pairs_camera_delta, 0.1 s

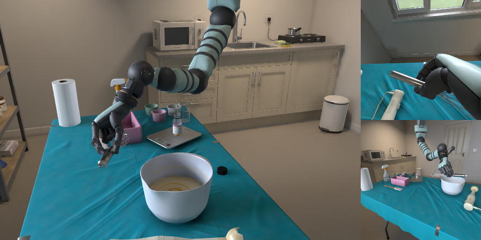R -189 81 784, 18 95 -25, -98 19 3, 14, tips 15 31 124, 22 60 125, 5 60 126, -12 43 55, -28 40 51. Base. Camera 606, -1 -93 -38

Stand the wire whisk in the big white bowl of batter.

position x=+45 y=+5 z=-27 rotation rx=-2.0 ry=-0.4 rz=-1.5 grip=-14 thumb thumb_x=+2 thumb_y=+22 thumb_z=-8 index index_x=-1 index_y=-9 index_z=-3 middle middle_x=+0 middle_y=-14 middle_z=-7 ring ring_x=+0 ring_y=-1 ring_z=+1 little little_x=+0 little_y=+0 little_z=+0 | base forward=+0 left=+0 turn_left=+0.0
